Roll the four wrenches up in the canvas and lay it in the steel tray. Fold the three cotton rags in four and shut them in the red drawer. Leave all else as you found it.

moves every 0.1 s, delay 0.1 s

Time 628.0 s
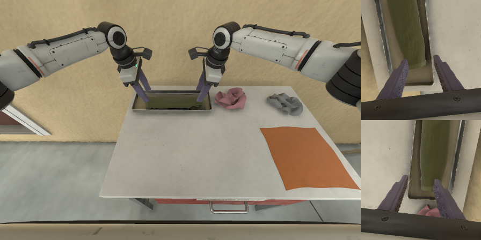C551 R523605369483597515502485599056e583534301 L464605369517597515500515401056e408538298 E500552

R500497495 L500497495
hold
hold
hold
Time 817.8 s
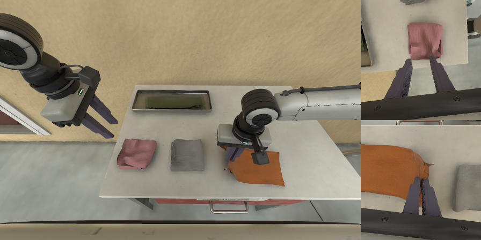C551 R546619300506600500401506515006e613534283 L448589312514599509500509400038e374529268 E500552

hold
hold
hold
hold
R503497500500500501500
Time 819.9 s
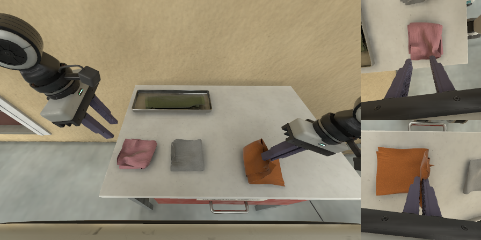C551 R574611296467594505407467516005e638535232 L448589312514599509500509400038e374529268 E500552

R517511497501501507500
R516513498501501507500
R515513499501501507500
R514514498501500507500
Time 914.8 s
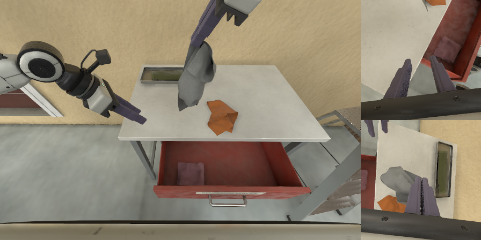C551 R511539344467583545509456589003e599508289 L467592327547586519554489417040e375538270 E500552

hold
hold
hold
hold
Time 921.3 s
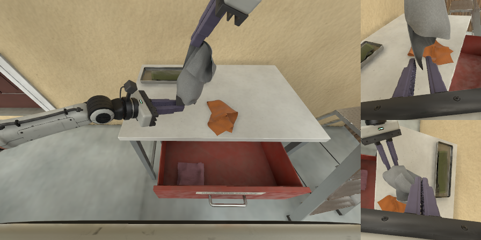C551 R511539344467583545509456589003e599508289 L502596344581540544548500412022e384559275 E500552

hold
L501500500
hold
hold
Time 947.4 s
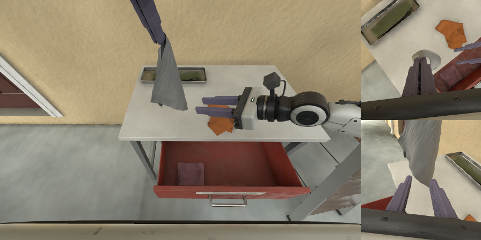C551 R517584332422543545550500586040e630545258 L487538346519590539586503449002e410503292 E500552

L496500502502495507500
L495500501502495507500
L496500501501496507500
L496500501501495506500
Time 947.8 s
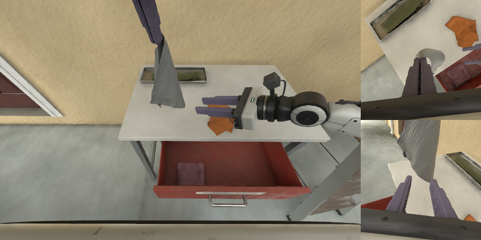C551 R517584332422543545550500586040e631545258 L485538347507591542589513456002e414500293 E500552

L496500501502495506500
L495500501502495507500
L496500501501495507500
L496500502501495507500e512491499
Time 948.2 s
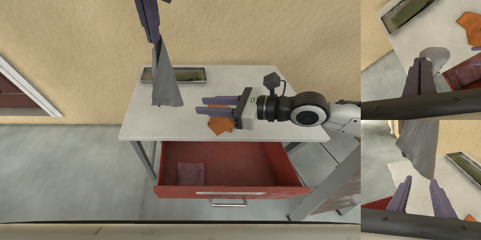C551 R517584332422543545550500586040e631545258 L484538347496590544590522462002e418498293 E500552

L496500502502496506500e511491498
L496500501502495506500
L496500501502495507500
L496499501501495507500
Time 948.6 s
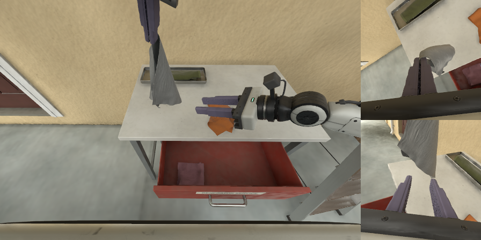C551 R517584332422543545550500586040e631545258 L482538348483587545590533470002e424494292 E500552

L496499501501495506500
L496499500502496506500
L496500500502496506500e510492497
L497500501501497505500e509490495
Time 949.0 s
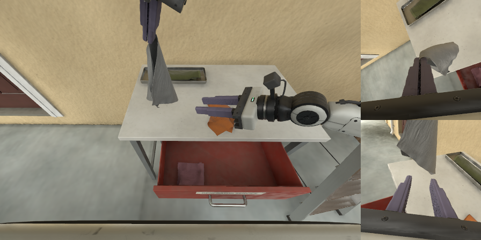C551 R517584332422543545550500586040e631545258 L480538348472584546588542477002e429492292 E500552

L498500501500498503500
L499500500
R500500500
hold
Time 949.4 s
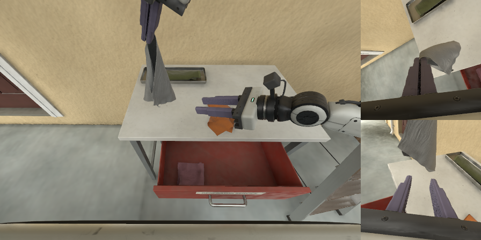C551 R517584332422543545550500586040e631545258 L479538348469584545587544479002e431490291 E500552

hold
hold
hold
hold
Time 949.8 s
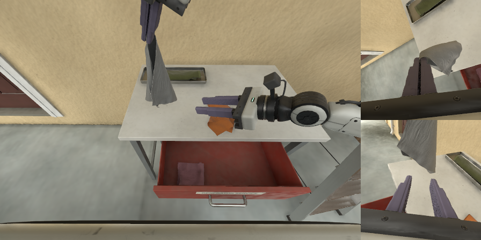C551 R517584332422543545550500586040e631545258 L479538348469584545587544479002e431490291 E500552

hold
hold
hold
hold
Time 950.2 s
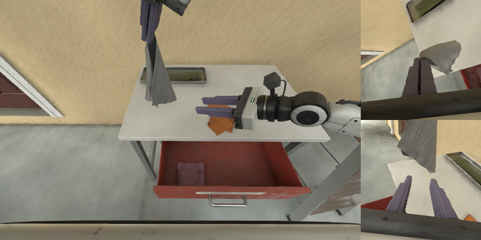C551 R517584332422543545550500586040e631545258 L479538348469584545587544479002e431490291 E500552

hold
hold
hold
hold
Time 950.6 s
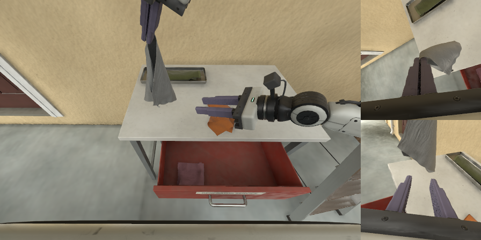C551 R517584332422543545550500586040e631545258 L479538348469584545587544479002e431490291 E500552

hold
hold
hold
hold
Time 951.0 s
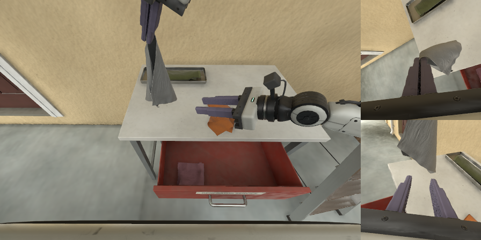C551 R517584332422543545550500586040e631545258 L479538348469584545587544479002e431490291 E500552

hold
hold
hold
hold
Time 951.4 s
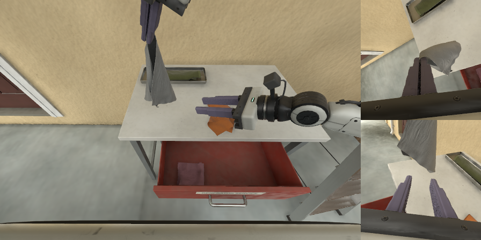C551 R517584332422543545550500586040e631545258 L479538348469584545587544479002e431490291 E500552

hold
hold
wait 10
L500500500501497499500
L500500501502495498500
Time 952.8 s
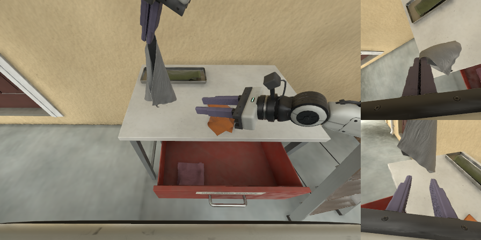C551 R517584332422543545550500586040e631545258 L479538348469584545587544479002e431490291 E500552

L500500501503493497500
L500500501504491495500e500497498
L500500501504490494500
L500500502504490494500
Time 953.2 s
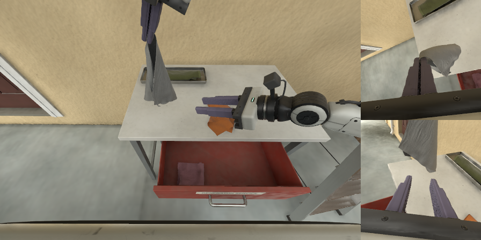C551 R517584332422543545550500586040e631545258 L479538349468583545591540490002e431490291 E500552

L500500502504489494500
L500500502504489494500
L500500501504489494500
L500501501504489494500
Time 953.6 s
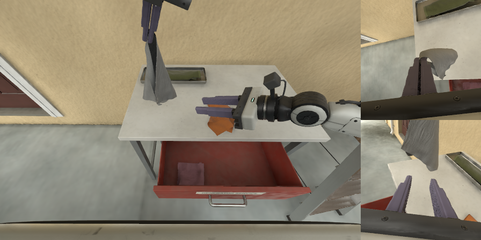C551 R517584332422543545550500586040e631545258 L479538350469583545595531509002e431490291 E500552

L500501502505489494500
L500500502505489494500
L500500501504489494500
L500500501504489494500
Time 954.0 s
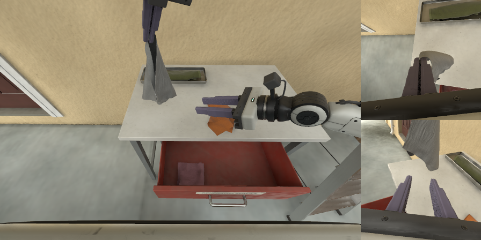C551 R517584332422543545550500586040e631545258 L479538350468583546594521527002e431491292 E500552

L500500501504489494500
L500500502504489494500e501498499
L500501502504489494500
L500500501504489494500
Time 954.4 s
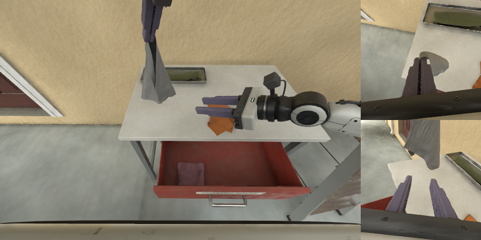C551 R517584332422543545550500586040e631545258 L479538351468583545590512542002e432491292 E500552

L500500501504489494500
L500500502505489494500
L500501502505489494500
L500501501504489494500
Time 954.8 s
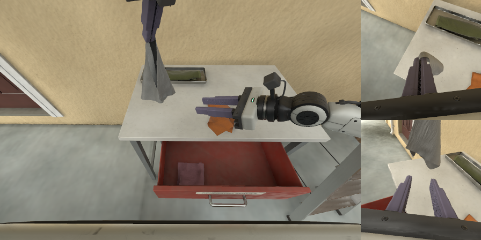C551 R517584332422543545550500586040e631545258 L480538352468583546581499558002e432491292 E500552

L500500501504489494500
L500500501504489494500
L500500502504489494500
L500500502504489494500e501498498
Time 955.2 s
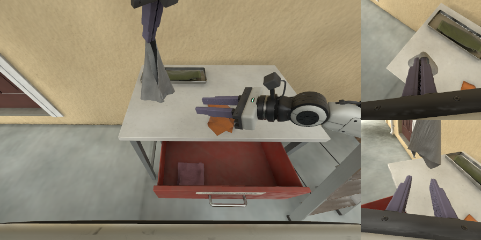C551 R517584332422543545550500586040e631545258 L479539352468583545570488571002e432491292 E500552

L500500501505489494500
L500500501505489494500
L500500502504489494500
L500501502504489494500
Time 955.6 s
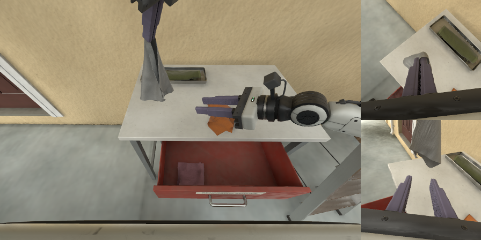C551 R517584332422543545550500586040e631545258 L479538353468583546555477580002e433491292 E500552

L501501501504489494500
L501500501504489494500
L500500501504489494500
L500500502505489494500
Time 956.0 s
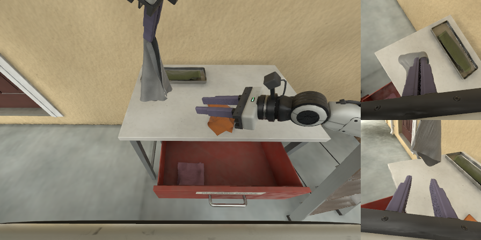C551 R517584332422543545550500586040e631545258 L480539353468583545538468587002e433491292 E500552

L500500502505489494500
L500500501504490494500
L500500501504490494500
L500500502504491495500
